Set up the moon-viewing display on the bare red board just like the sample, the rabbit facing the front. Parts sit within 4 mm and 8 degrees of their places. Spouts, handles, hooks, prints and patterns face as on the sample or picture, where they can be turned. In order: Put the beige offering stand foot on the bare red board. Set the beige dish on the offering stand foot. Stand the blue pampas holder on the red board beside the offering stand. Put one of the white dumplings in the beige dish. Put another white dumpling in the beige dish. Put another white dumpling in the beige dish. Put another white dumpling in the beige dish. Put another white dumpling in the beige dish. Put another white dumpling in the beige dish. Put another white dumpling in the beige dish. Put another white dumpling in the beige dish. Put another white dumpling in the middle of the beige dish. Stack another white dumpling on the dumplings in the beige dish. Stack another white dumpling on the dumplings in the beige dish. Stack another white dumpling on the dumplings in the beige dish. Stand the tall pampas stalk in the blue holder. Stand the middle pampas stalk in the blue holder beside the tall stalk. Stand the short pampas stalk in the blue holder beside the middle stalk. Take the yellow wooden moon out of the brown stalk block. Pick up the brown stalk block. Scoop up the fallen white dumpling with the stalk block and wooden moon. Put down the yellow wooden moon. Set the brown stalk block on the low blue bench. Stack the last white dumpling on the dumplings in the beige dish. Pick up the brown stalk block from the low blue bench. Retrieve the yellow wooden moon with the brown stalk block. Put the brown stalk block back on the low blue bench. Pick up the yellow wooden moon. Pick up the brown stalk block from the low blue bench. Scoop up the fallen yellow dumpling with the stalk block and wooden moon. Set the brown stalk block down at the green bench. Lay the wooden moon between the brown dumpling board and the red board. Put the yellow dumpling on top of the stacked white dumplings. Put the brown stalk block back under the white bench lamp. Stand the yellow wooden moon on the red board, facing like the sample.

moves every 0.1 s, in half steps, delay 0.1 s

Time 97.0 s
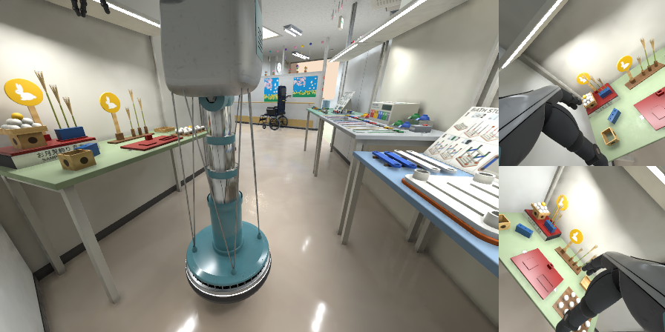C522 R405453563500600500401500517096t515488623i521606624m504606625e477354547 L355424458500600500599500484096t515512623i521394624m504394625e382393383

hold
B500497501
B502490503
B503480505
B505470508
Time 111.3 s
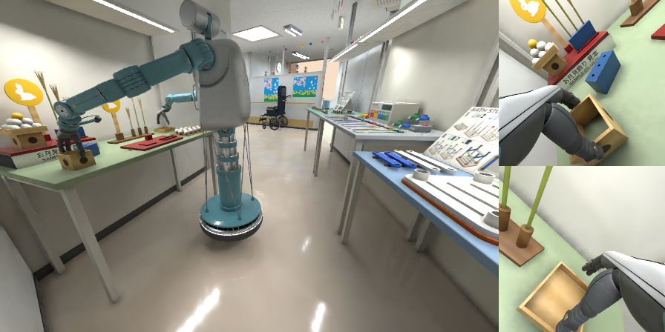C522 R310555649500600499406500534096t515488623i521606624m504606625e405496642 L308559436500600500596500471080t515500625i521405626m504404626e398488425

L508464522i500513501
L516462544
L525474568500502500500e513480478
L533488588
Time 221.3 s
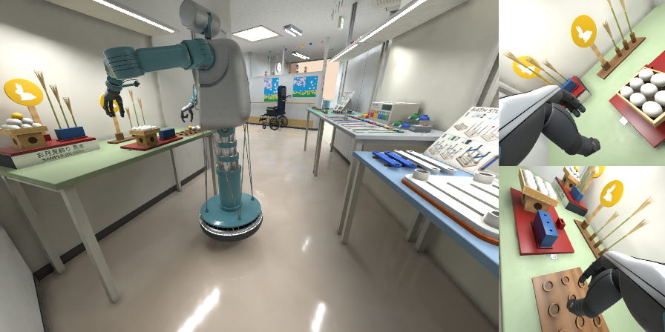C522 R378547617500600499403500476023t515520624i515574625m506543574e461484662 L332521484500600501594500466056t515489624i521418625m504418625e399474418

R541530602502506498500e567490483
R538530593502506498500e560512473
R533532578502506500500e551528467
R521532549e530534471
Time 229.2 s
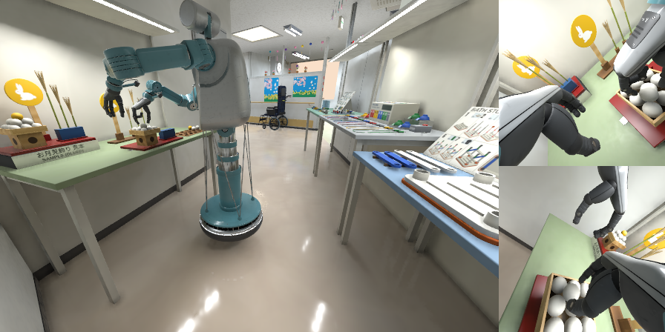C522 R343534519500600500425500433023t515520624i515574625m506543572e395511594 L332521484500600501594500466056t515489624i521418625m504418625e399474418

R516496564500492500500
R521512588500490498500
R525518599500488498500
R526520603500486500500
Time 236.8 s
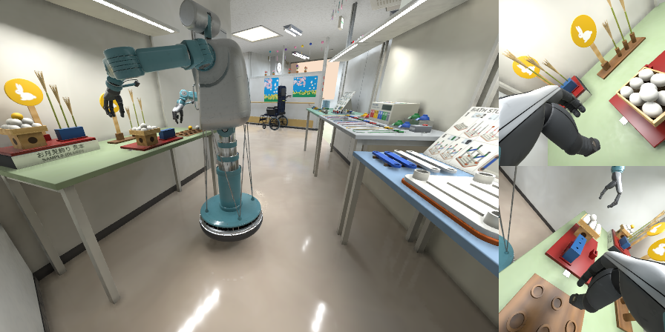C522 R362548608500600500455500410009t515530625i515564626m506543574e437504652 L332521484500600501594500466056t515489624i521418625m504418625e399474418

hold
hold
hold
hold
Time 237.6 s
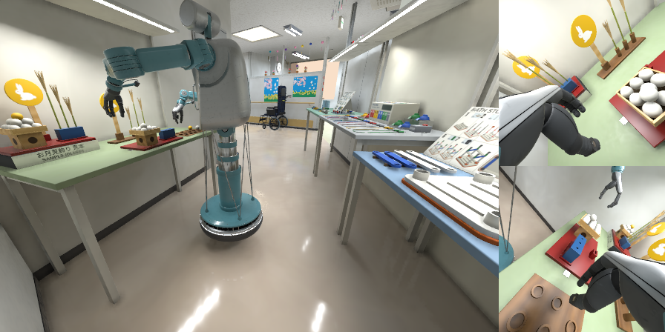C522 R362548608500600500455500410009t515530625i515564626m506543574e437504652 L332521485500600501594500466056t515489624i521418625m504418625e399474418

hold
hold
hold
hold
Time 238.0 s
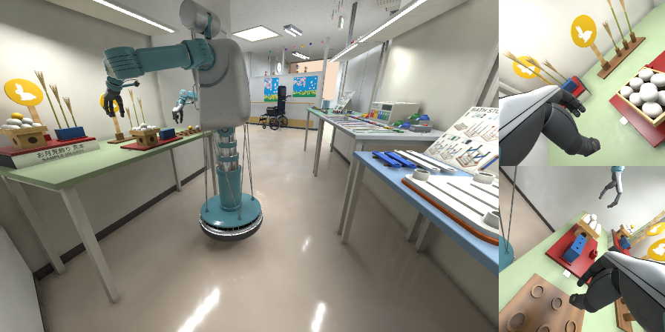C522 R362548608500600500455500410009t515530625i515564626m506543574e437504652 L332521485500600501594500466056t515489624i521418625m504418625e399474418

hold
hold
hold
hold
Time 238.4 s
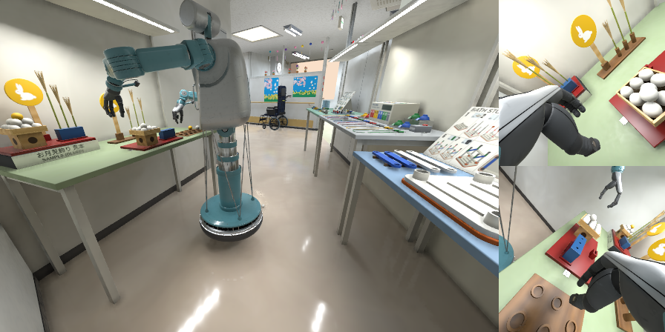C522 R362548608500600500455500410009t515530625i515564626m506543574e437504652 L332521485500600501594500466056t515489624i521418625m504418625e399474418

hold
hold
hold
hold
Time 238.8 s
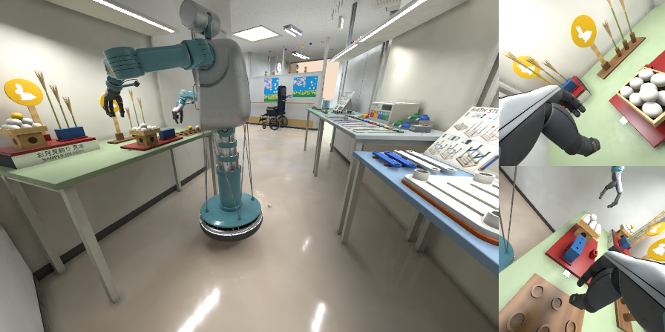C522 R362548608500600500455500410009t515530625i515564626m506543574e437504652 L332521485500600501594500466056t515489624i521418625m504418625e399474418

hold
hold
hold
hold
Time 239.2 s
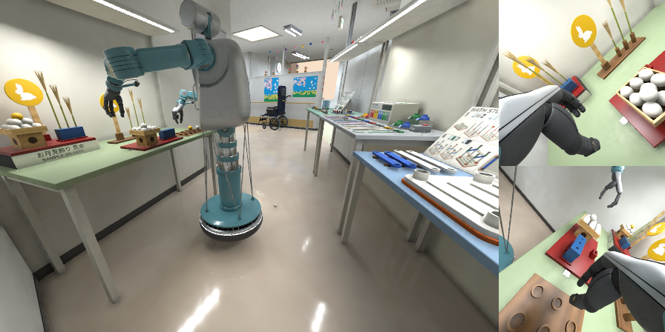C522 R362548608500600500455500410009t515530625i515564626m506543574e437504652 L332521485500600501594500466056t515489624i521418625m504418625e399474418

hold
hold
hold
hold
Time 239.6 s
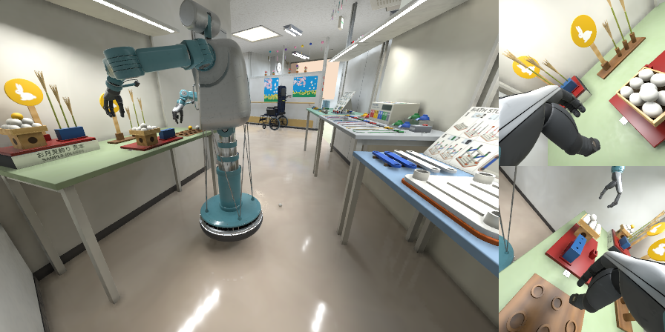C522 R362548608500600500455500410009t515530625i515564626m506543574e437504652 L332521485500600501594500466056t515489624i521418625m504418625e399474418

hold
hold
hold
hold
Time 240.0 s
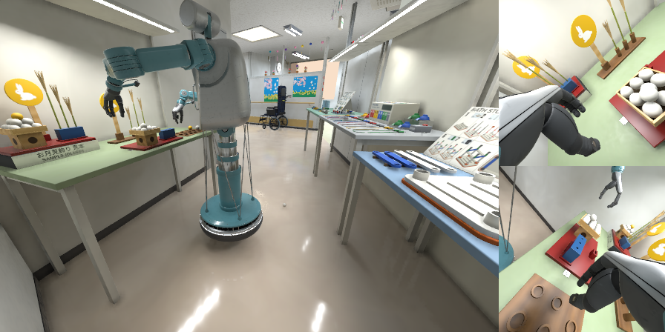C522 R362548608500600500455500410009t515530625i515564626m506543574e437504652 L332521485500600501594500466056t515489624i521418625m504418625e399474418

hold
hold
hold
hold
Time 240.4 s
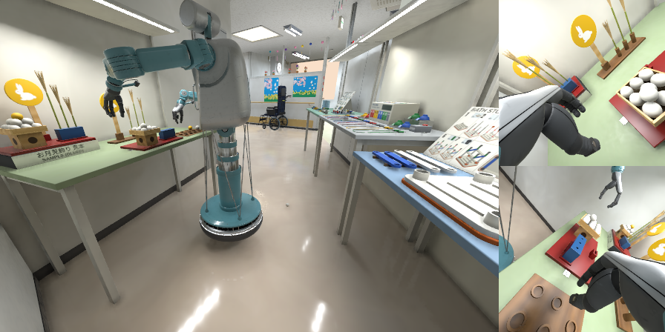C522 R362548608500600500455500410009t515530625i515564626m506543574e437504652 L332521485500600501594500466056t515489624i521418625m504418625e399474418

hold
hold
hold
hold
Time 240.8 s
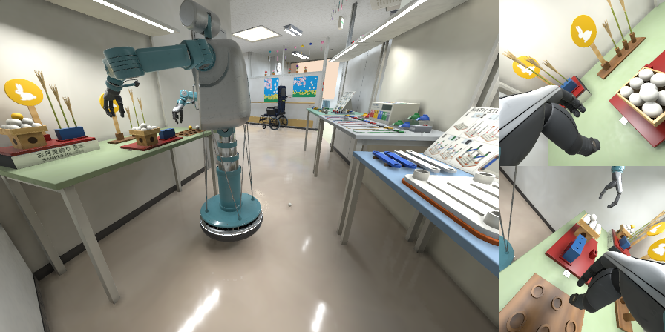C522 R362548608500600500455500410009t515530625i515564626m506543574e437504652 L332521485500600501594500466056t515489624i521418625m504418625e399474418

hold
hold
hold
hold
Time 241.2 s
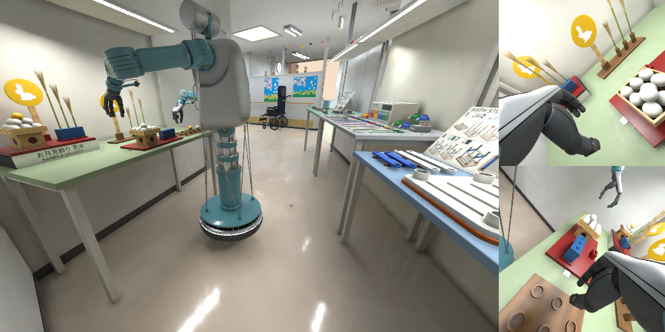C522 R362548608500600500455500410009t515530625i515564626m506543574e437504652 L332521485500600501594500466056t515489624i521418625m504418625e399474418

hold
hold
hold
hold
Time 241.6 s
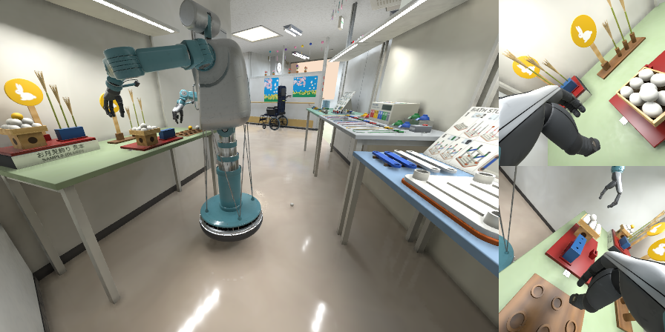C522 R362548608500600500455500410009t515530625i515564626m506543574e437504652 L332521485500600501594500466056t515489624i521418625m504418625e399474418

R505500507500504500500t500499500
R513502519500510500500t500493500i500506500
R523506537500520500500t500488500i500512500
R533510551500526500500t500488500i500512500
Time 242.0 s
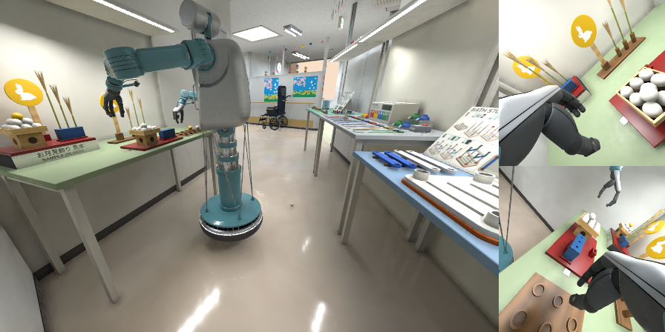C522 R363548610500600500452500412012t515528625i515566626m506543574e440503653 L332521484500600501594500466056t515489624i521418625m504418625e399474418

R538510563500532500500
R542510567500534500500
R543512568500536500500
R543512568500536500500
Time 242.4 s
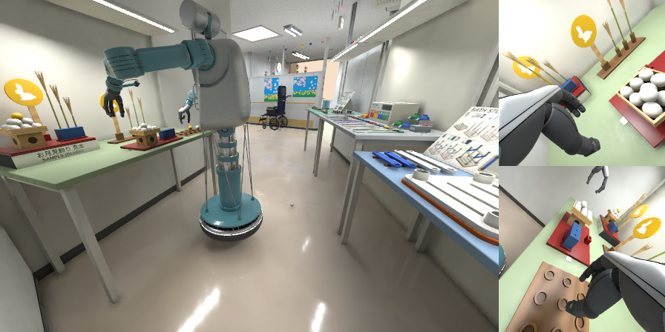C522 R371550622500600500434500425029t515517625i515577626m506543574e454497657 L332521485500600501594500466056t515489624i521418625m504418625e399474418

R543512568500536500500e573504482
R543512568502536498500e568510475
R543512570502536498500e562508474
R543512570502536500500
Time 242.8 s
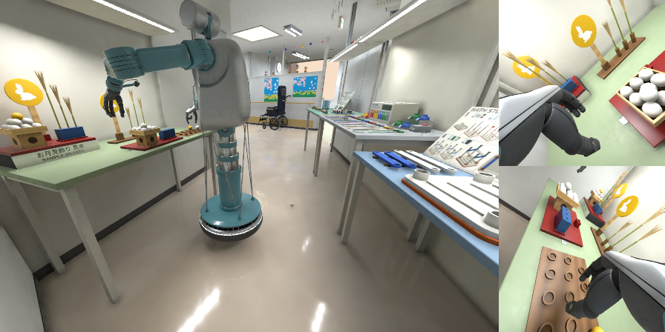C522 R380552637500600500417500445029t515516625i515578626m506543574e469497654 L332521485500600501594500466056t515489624i521418625m504418625e399474418

R543512570500536500500
R542512566500536500500
R539514561500532498500
R533518549500526498500
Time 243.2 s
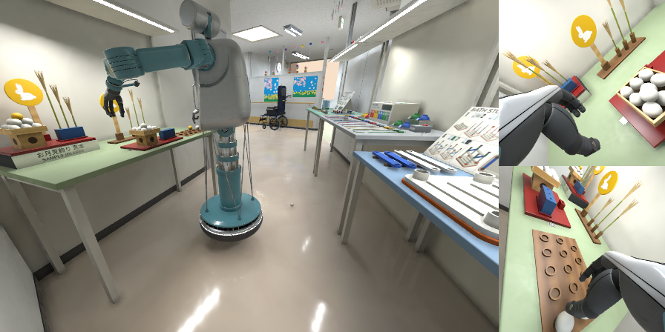C522 R389554651499600500405499469029t515516625i515578626m506543574e481499648 L332521485500600501594500466056t515489624i521418625m504418625e399474418

R518522530502516500500
R509524516502508500500
R503516505
hold
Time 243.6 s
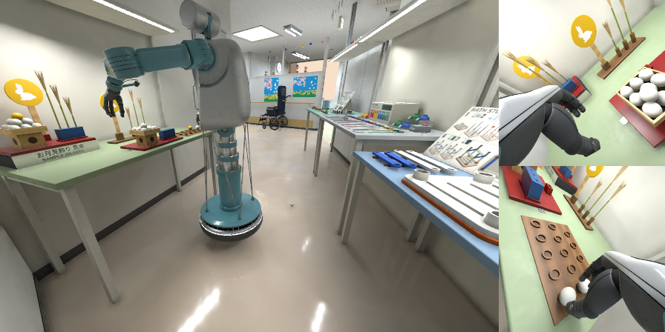C522 R393559659500600500402500482029t515516625i515578626m506543574e484500645 L332521484500600501594500466056t515489624i521418625m504418625e399474418

hold
R498500500
R498502500
R500514500
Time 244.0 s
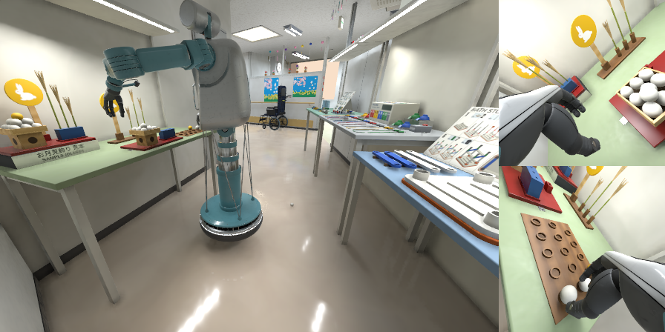C522 R393560659500600500402500482029t515516625i515578626m506543574e484500645 L332521484500600501594500466056t515489624i521418625m504418625e399474418

R500524500
R498530500
R498528500
R500518500
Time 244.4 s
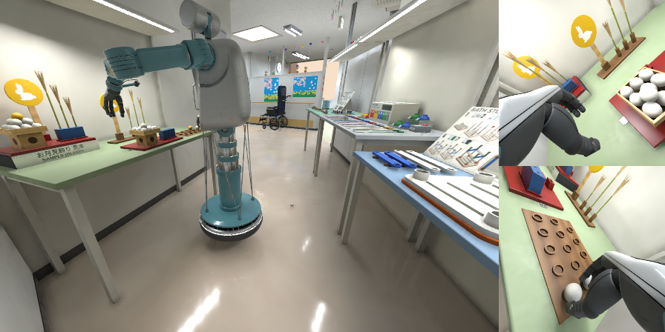C522 R393565659500600500402500482029t515516625i515578626m506543574e483502644 L332521485500600501594500466056t515489624i521418625m504418625e399474418

hold
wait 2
Rt500507500i500494500
Rt500513500i500488500
Rt500503500i500495500
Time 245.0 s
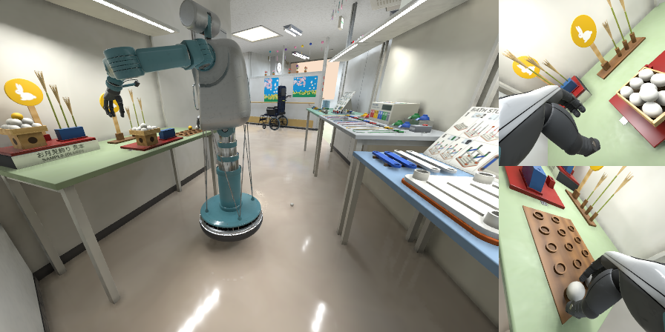C522 R393566659500600500402500482028t515517625i515576626m506543574e483503644 L332521485500600501594500466056t515489624i521418625m504418625e399474418

Rt501505499i501496499m500500499
Rt501508498i501493498m500500497
Rt501510498i501491498
R500492500m500500497
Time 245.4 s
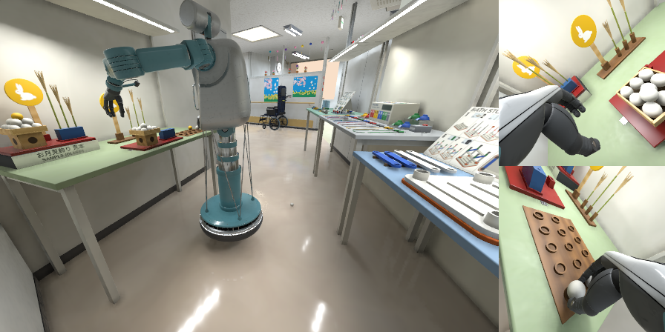C522 R393566659500600500402500482019t515523624i516570625m506543573e483503644 L332521485500600501594500466056t515489624i521418625m504418625e399474418

R500478500t501511498i501489498m500500497
R498464491m500500497
R492454478500498500500m500500497
R481456453500494500500
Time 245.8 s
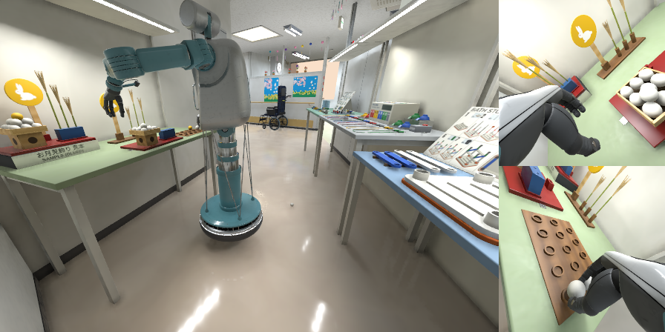C522 R393562658500600500402500482018t515524624i515570625m506544569e483501644 L332521485500600501594500466056t515489624i521418625m504418625e399474418

R466466426500490500500m500500497
R457476408500488500500
R457478402498488500500m500500497
R455478399498488500500
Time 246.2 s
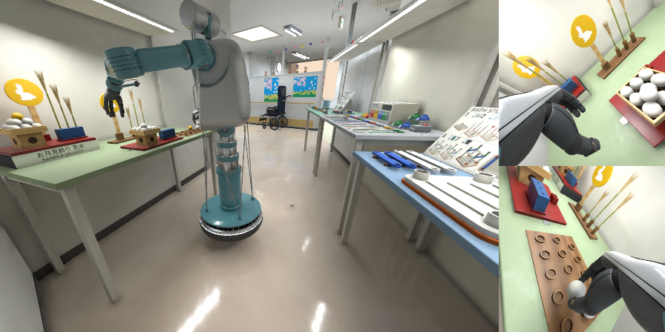C522 R387554644500600501403500476018t515524624i515570626m507544566e481501646 L332521484500600501594500466056t515489624i521418625m504418625e399474418

R455478397500488500500
R455478399500488500500m500501498
R455476399498486500500
R457478400498486500500e422536491
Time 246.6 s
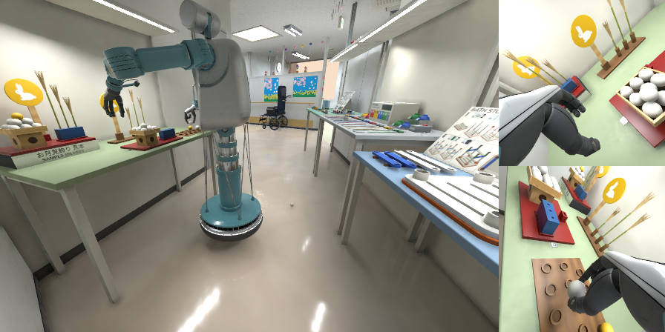C522 R378550623500600501405500468018t515524624i515570626m507544564e470506647 L332521485500600501594500466056t515489624i521418625m504418625e399474418

R457478400500488502500
R455478397500488502500
R455476399498488500500
R455476399498488500500
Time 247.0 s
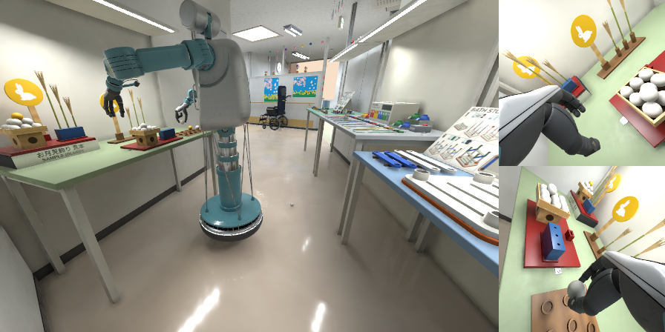C522 R368545601500600501409500459018t515524624i515570626m507545563e452514644 L332521485500600501594500466056t515489624i521418625m504418625e399474418

R455478399498486500500
R455478399500486502500
R455476399500488502500
R457476398498488500500e418514420
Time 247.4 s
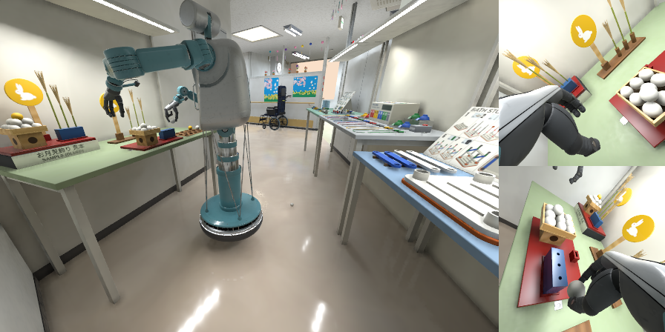C522 R359540580500600501413500450018t515524624i515570626m507545562e432520633 L332521485500600501594500466056t515489624i521418625m504418625e399474418

R457478400498488500500
R455478399500488500500
R455478399500488502500
R455478399500486502500
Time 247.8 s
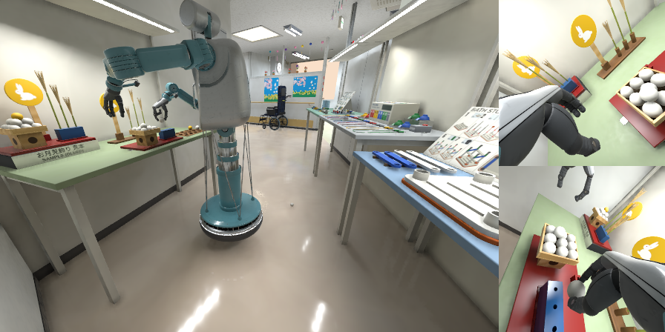C522 R350536558501600501418501443018t515524624i515570626m507545562e414521616 L332521485500600501594500466056t515489624i521418625m504418625e399474418

R457478400498486502500e432470433
R460480406498488500500e431458456
R467490422498492500500e440452474
R476504446500494502500e459462492
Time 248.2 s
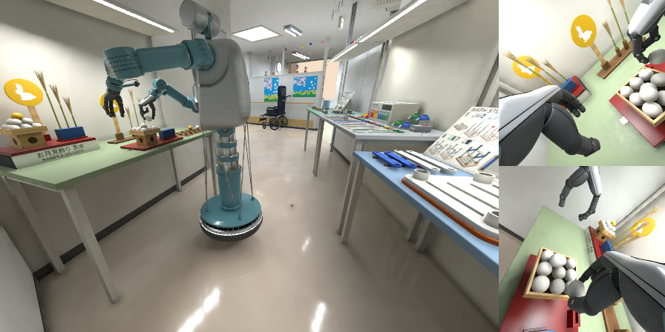C522 R341531537500600500424501435018t515524624i515570626m507545562e400515602 L332521484500600501594500466056t515489624i521418625m504418625e399474418

R487520473e483482503
R496524491e499498506
hold
R500504500498500500500
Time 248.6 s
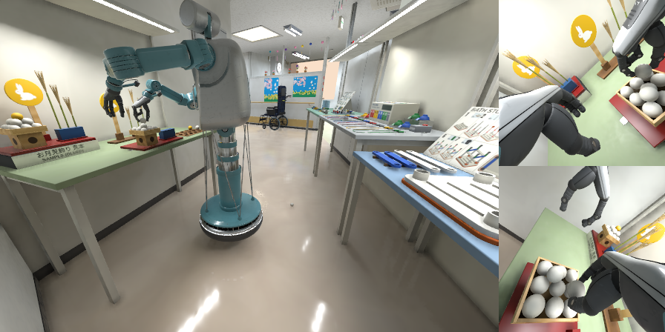C522 R337534529500600501426500433018t515524624i515570626m507545562e394510601 L332521485500600501594500466056t515489624i521418625m504418625e399474418

hold
hold
R501510506
R500520508
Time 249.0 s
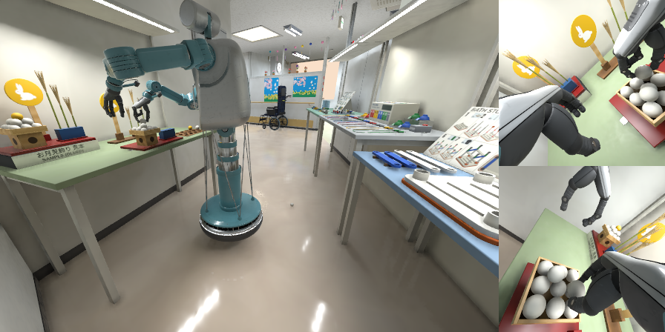C522 R337534529500600500426500433018t515524624i515570626m507545562e394510601 L332521485500600501594500466056t515489624i521418625m504418625e399474418

R501524506
R500522502
R500514500
hold
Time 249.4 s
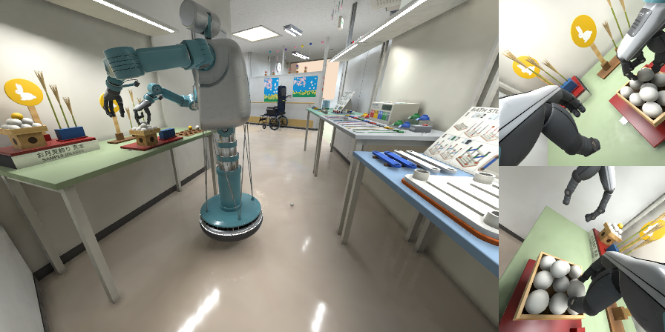C522 R337539530500600500426500433018t515524624i515570626m507545562e396512602 L332521485500600501594500466056t515489624i521418625m504418625e399474418

hold
hold
Rt500505499i501495499
Rt501500500i500499500
Rt500499500i500501500
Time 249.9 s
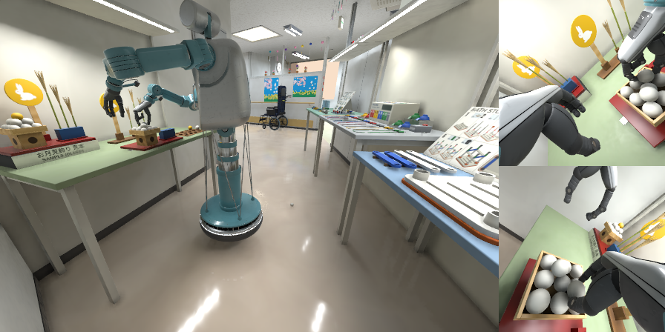C522 R337539530500600500426500433019t515524624i515570626m507545562e396512602 L332521484500600501594500466056t515489624i521418625m504418625e399474418

Rt500498500i500502500
Rt500498500i500502500
Rt500497500i500503500
Ri500502500m500499502
